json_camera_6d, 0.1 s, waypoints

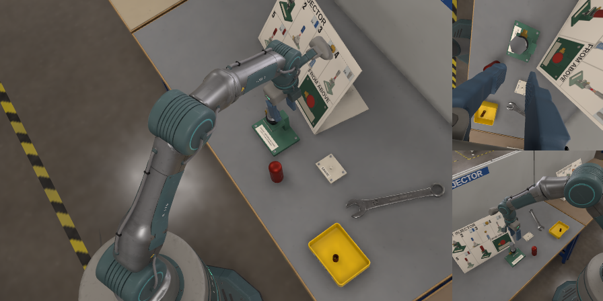R 179 -126 1647, 18 39 90, 79 -60 10, 40. Base. Camera 1680, -16 -41 -90
{"arm": {"position": [0.179, -0.126, 1.647], "rotation": [-0.583, -0.697, 0.417, 0.793, -0.600, 0.104], "gripper": 0.040}, "base": [0.000, 0.000, 0.000]}

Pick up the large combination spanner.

{"arm": {"position": [0.222, -0.094, 1.648], "rotation": [-0.954, -0.177, 0.243, 0.250, -0.916, 0.314], "gripper": 0.036}, "base": [-0.001, 0.000, 0.000]}
